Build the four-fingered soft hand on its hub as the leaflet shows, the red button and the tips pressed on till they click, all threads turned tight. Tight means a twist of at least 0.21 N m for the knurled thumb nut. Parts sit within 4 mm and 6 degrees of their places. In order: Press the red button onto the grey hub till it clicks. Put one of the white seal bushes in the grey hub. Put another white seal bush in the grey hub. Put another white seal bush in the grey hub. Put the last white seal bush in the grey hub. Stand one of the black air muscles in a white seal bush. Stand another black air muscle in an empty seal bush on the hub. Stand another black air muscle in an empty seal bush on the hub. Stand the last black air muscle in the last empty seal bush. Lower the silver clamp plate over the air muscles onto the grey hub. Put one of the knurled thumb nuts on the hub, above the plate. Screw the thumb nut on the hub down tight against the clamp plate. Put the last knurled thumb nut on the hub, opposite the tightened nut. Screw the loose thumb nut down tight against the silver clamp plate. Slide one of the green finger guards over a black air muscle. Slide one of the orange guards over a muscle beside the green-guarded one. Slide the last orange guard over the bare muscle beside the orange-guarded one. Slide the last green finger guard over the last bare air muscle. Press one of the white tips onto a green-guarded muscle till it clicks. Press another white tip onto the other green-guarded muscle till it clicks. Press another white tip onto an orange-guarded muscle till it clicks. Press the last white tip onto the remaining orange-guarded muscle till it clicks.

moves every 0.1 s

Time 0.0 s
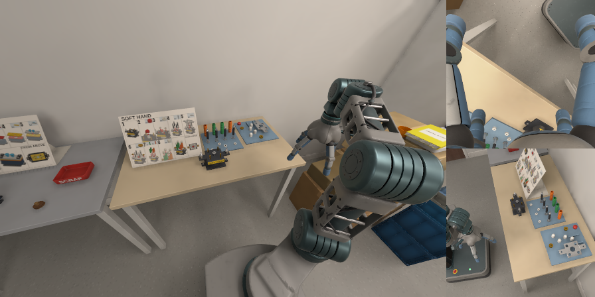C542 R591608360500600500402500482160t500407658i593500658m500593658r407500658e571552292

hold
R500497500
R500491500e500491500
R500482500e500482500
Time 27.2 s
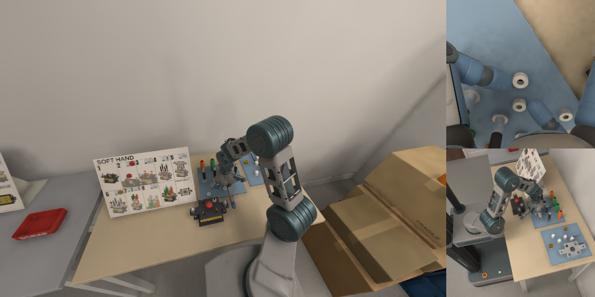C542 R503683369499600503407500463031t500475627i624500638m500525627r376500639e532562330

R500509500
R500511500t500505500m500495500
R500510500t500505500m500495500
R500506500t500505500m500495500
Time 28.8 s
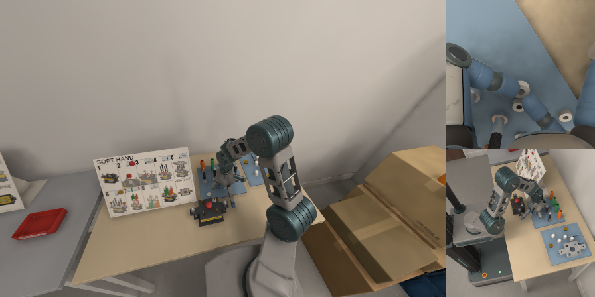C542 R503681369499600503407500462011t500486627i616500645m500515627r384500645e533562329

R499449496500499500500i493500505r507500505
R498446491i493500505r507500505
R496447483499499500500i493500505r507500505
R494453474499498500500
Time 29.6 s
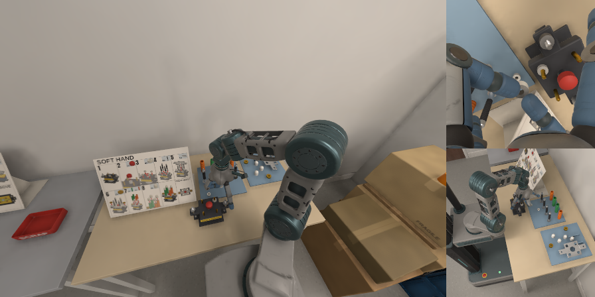C542 R497652347499600504410500457010t500486627i606500652m500515627r393500652e548552306

R489521452499496500500i497500502m500496497
R490522458499497500500i499500501
R493519471499498500500i498500501
R496514484i500500499
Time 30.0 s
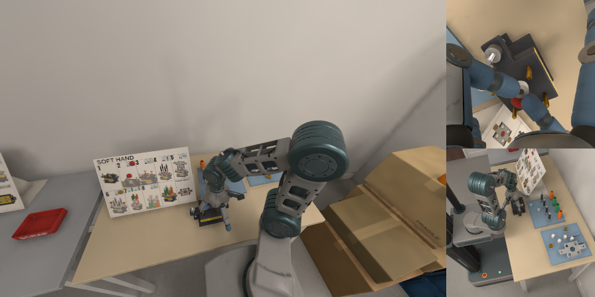C542 R494661329499600504412501453010t500486627i605500653m500515627r391500650e547552305

R499507494i502500499
R500502498i499500500
Ri496500502
Ri499500501
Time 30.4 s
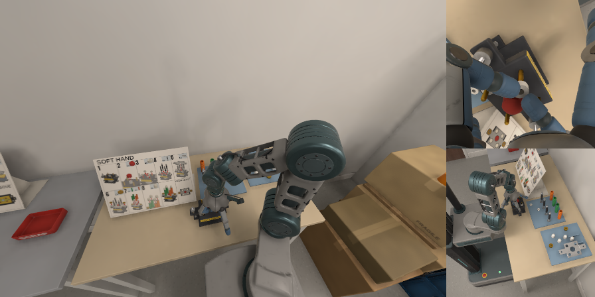C542 R493663328499600503412500452010t500486627i605500653m500515627r391500650e546552305

Ri497500501
R500503500
R500506500i501500499
R500508500i498500501
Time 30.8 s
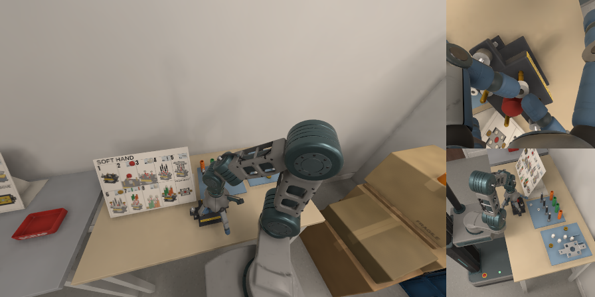C542 R493664328499600503412500452010t500486627i601500654m500515627r391500650e545552305

R500508500i496500502
R500511500
R500515500
R500515500e491503506
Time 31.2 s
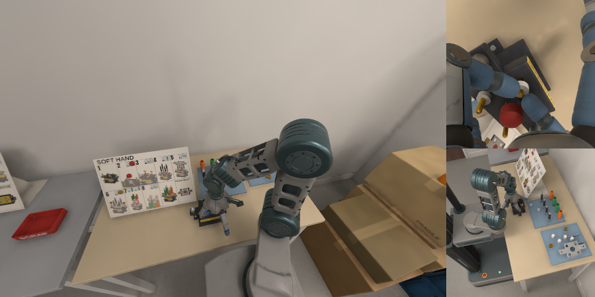C542 R493669328499600503412500452010t500486627i598500656m500515627r391500650e541552307

R500512500e494504504
R500506500e496502501
Re500500501
R500501500
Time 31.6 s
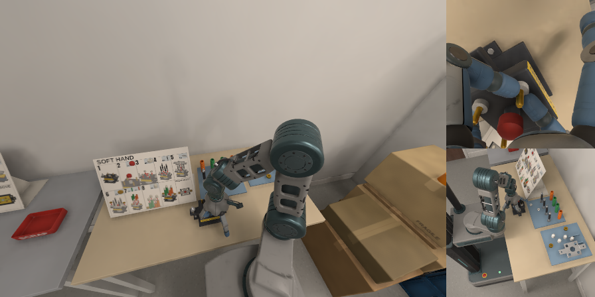C542 R493672328499600503412500452010t500486627i598500656m500514627r391500650e539553308

hold
Rt500502499m500497498
Rt500501500m500499500
Rt500499500m500501500
Rt500496500m500504500
Rt500494500m500506500
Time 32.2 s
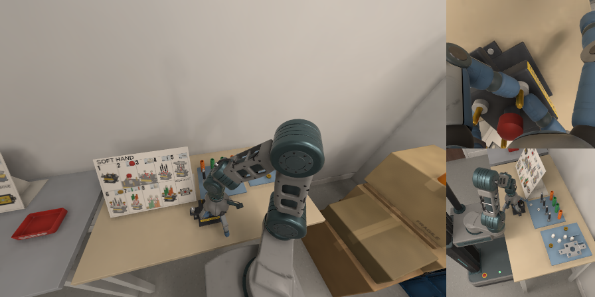C542 R493672328499600503412500452012t500484627i598500656m500515627r391500650e539553308

Rt500490500i513500493m500511500r493500495
Ri515500491m500508500r489500492
Ri515500491
Ri513500490r491500492
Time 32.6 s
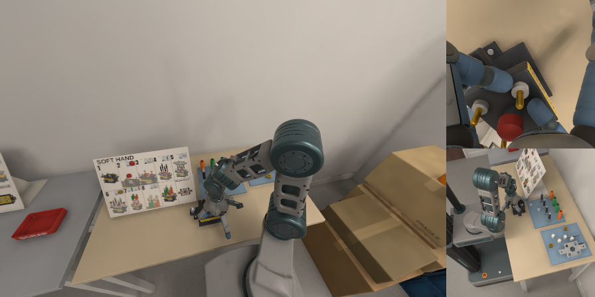C542 R493672328499600503412500452031t500475627i611500649m500525627r383500644e539553308

Ri512500490
R500499500i510500492r495500496
R500494500
R500486501500499500500
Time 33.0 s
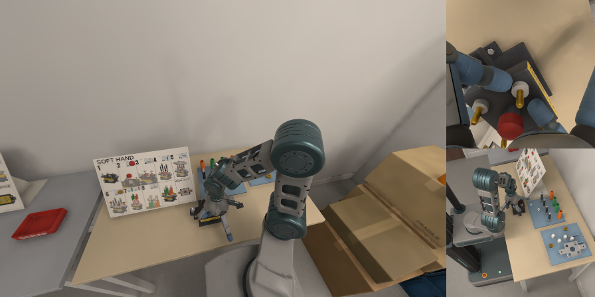C542 R493671328499600503412500452032t500475627i623500639m500525627r377500639e540553308

R503475506499497499500i501500499r499500499
R508467512499494498500t500500501
R515472521498490495500
R520482529497485493500
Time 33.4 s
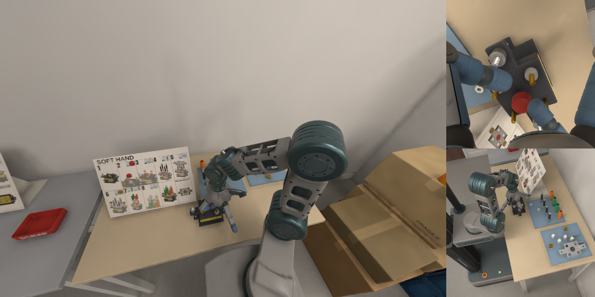C542 R496660333501600502417502445032t500474628i624500638m500525627r376500638e547552305

R522493534496483493500
R523500535495483493500
R523504534495483493500
R522507534495483493500
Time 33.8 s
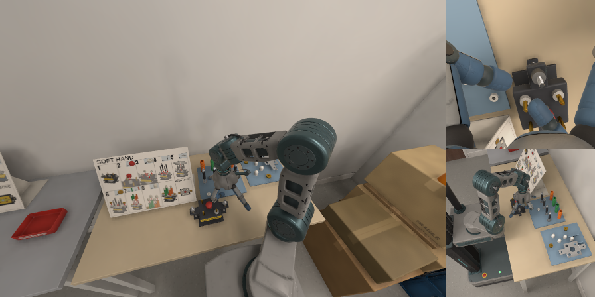C542 R505658345510599496431504427032t500474628i624500638m500525627r376500638e544553310

R523509534495484493500e489510523
R523510534495484494500e489511524
R522511531495485495500e489511523
R517512528496486495500
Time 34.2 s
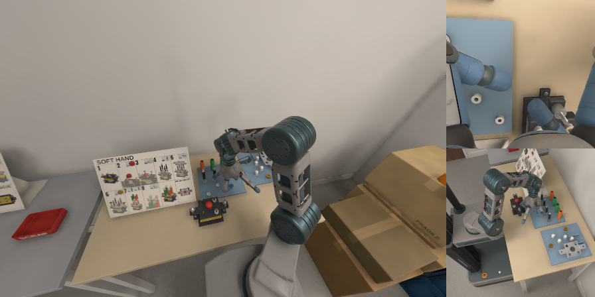C542 R516662361521597491454501411032t500475628i624500638m500525627r376500638e539558321

R513512519497490496500
R508511511499495498500
R503507505500498499500
hold
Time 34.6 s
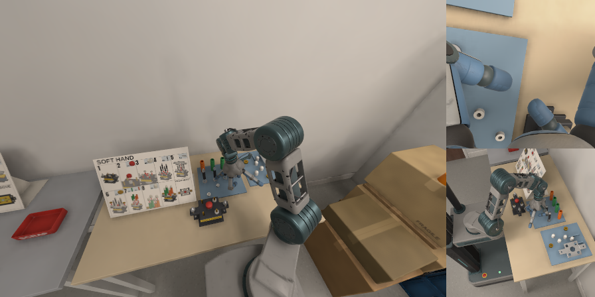C542 R520667366525596489462499407032t500475628i624500638m500525627r376500638e536561326

hold
hold
R500499498
R501501495
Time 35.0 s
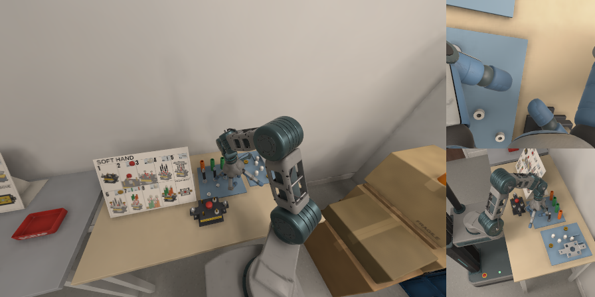C542 R520667366526596490462500407032t500475628i624500638m500525627r376500638e536561326

R502509492
R502517491
R501517492
R500513495
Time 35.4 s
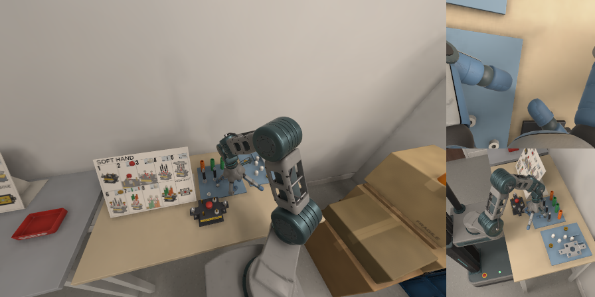C542 R521672363526596490462500407032t500475628i624500638m500525627r376500638e535561326

R500511498
R500511499
R500510500
R500507500
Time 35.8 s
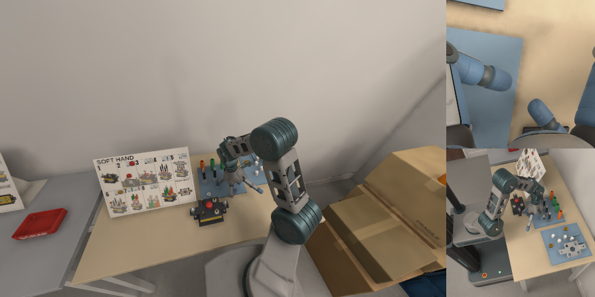C542 R521676362526596490462500407032t500475628i624500638m500525627r376500638e534563328

Rr499500499
R501502499r499500498
R503502498
R507501497
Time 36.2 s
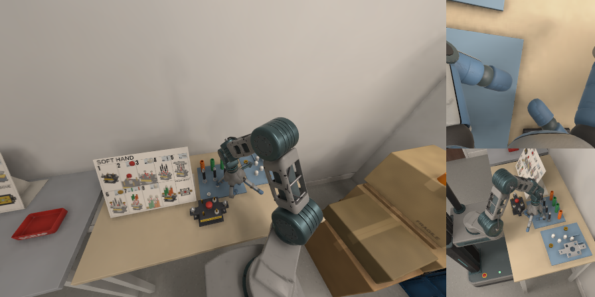C542 R521677362524596490462500407032t500475628i624500638m500525627r374500636e534563328

R512501495
R515501493
R517500491r503500502
R516500492r504500503
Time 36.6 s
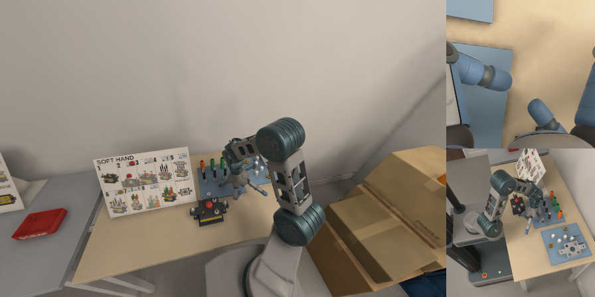C542 R527678359525596490462500407032t500475628i624500638m500525627r372500634e538561326

R513500494r505500505
R510500495r504500504
R506495497r502500502
R502490499r506500505
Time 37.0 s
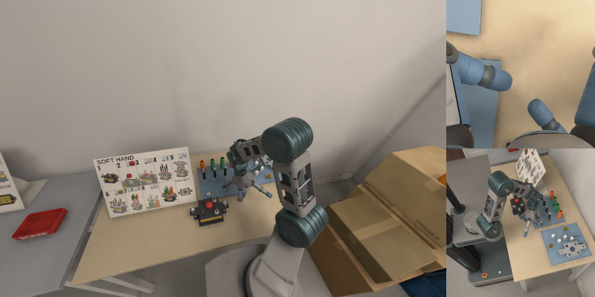C542 R531677357525596490462500407032t500475628i624500638m500525627r374500636e541560324

R498489501500502500500r504500504
R495492503501504501500r500500501
R490495505503508502500
R484498507505512503500
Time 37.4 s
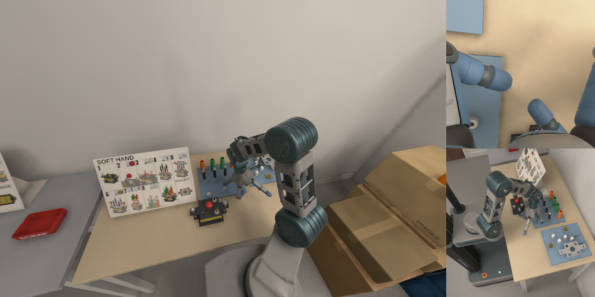C542 R529673358523597490457501410032t500475628i624500638m500525627r377500639e542559322

R480501508506515503500r499500499
R479503508506516504500
R479504509506517505500
R479505509506517506500
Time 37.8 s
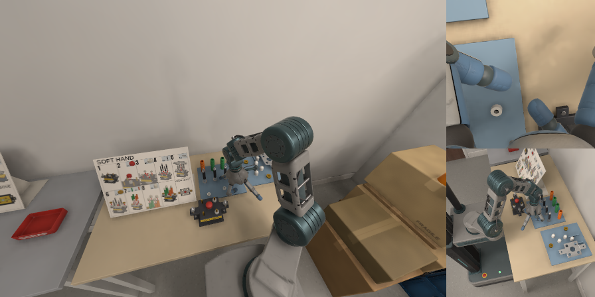C542 R520674362516599495437506423032t500475628i624500638m500525627r376500638e540559323

R479506509505517506500
R479507509505517506500
R479507509505518506500
R479508509504517506500
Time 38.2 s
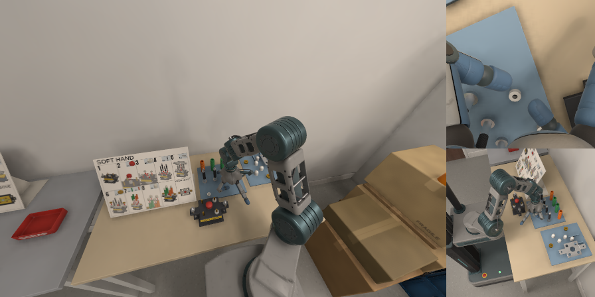C542 R512677365508600499420506440032t500475628i624500638m500525627r376500638e537561326

R480510508503516506500
R482511507503514506500
R488510505502510504500
R493509503501506503500
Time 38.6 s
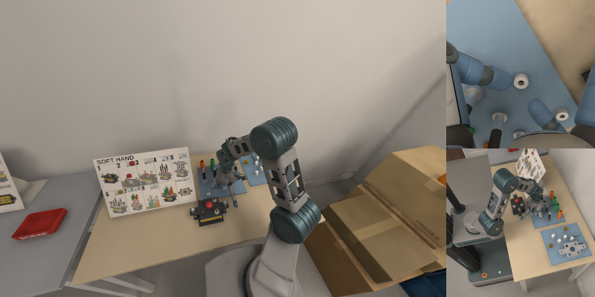C542 R503682369500600502408501461032t500475628i624500638m500525627r376500638e534563329

hold
R500502500
hold
R500500500
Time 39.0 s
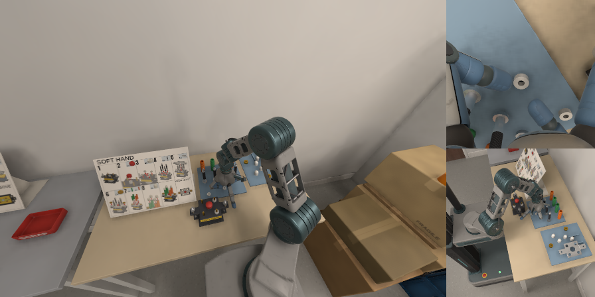C542 R503683369499600503407500463032t500475628i624500638m500525627r376500638e533563330

hold
R499505500500501500500
R499510500500502500500
R499512501
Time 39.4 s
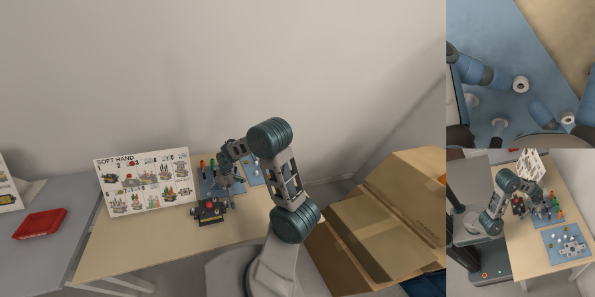C542 R502686369499600503407500464032t500475628i624500638m500525627r376500638e532564331

R499511500501501500500
R500506500
hold
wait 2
Rt500505500m500495501
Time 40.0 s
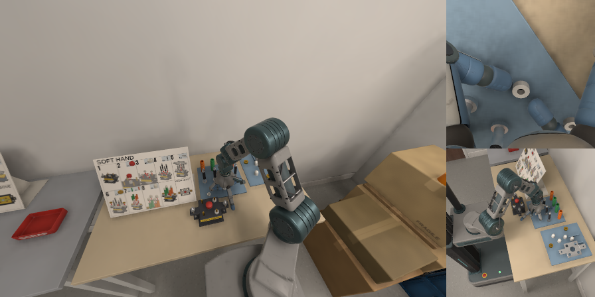C542 R502688369499600503406500465032t500475628i625500638m500525627r376500638e531566333

R500501500500500500500
Rt500505499m500495500
Rt500505500m500495500
Rt500505500m500495500
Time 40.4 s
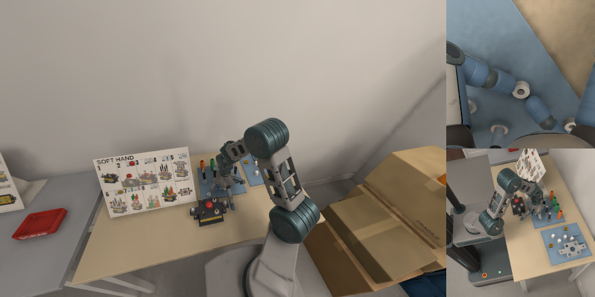C542 R502688369499600503406500465022t500480628i625500638m500520628r376500638e531566333

Rt500505500m500495500
Rt500505500m500495500
Rt500505500m500495500
Rt500501499i499500501m500498498r501500501
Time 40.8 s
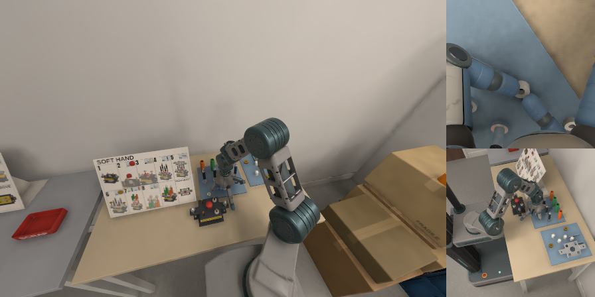C542 R502688370499600503406500465011t500486628i625500638m500516628r376500638e531566333

Rt500501497i497500503m500497496r503500503
R500499499i495500504r505500504
R500492500t500501498i494500505m500498497r505500504
R500480500t500503499i494500505m500496498r505500504
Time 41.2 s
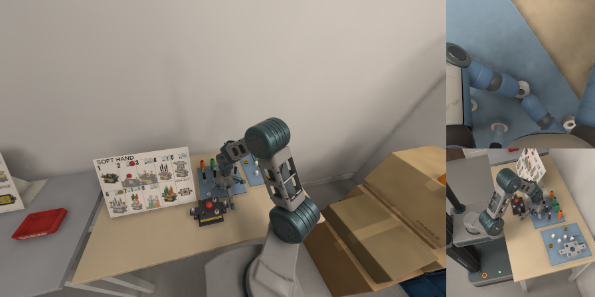C542 R502686369499600503406500465011t500485627i621500641m500515627r380500641e531565332

R499467500i493500505m500496498r507500505
R499456498500501500500t500503498i493500505m500495497r507500505
R497450495t500503497i493500505r507500505
R495449490500502500500t500504497i493500505m500494495r507500505
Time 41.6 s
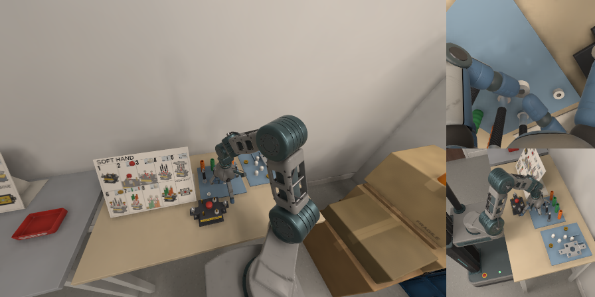C542 R502669368498600504406500466011t500485627i613500647m500515628r387500647e538558323

R491450483499504499500t500504497i493500505m500493495r507500505
R485459474499507499500i493500504m500493494r507500504
R479471464499509500500i493500504r507500504
R477487457499511500500i493500504r507500504
